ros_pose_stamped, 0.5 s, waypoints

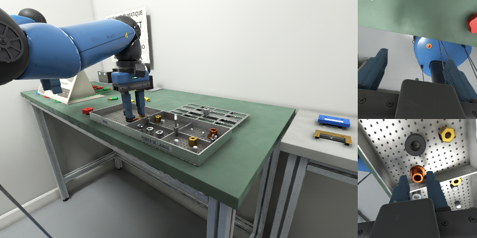R 445 -60 48, 0 0 -100, 99 -17 0, 30. L 342 296 98, 0 0 -100, 0 -100 0, 94. Base. Camera 131 -497 224, 72 60 -36, 64 -77 -2
right_pose: {position: {x: 0.4446, y: -0.0600, z: 0.0475}, orientation: {x: 0.764, y: 0.645, z: -0.001, w: 0.001}}
right_gripper: {position: 0.0302}
left_pose: {position: {x: 0.3421, y: 0.2963, z: 0.0985}, orientation: {x: -1.000, y: 0.000, z: -0.001, w: 0.000}}
left_gripper: {position: 0.0940}
base: {forward: 0.0000, left: 0.0000, turn_left: 0.000}

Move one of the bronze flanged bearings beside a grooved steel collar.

right_pose: {position: {x: 0.4439, y: -0.0604, z: 0.0237}, orientation: {x: 0.764, y: 0.645, z: -0.001, w: 0.001}}
left_pose: {position: {x: 0.3421, y: 0.2961, z: 0.0986}, orientation: {x: -1.000, y: -0.001, z: 0.000, w: 0.000}}
base: {forward: -0.0001, left: 0.0001, turn_left: 0.000}
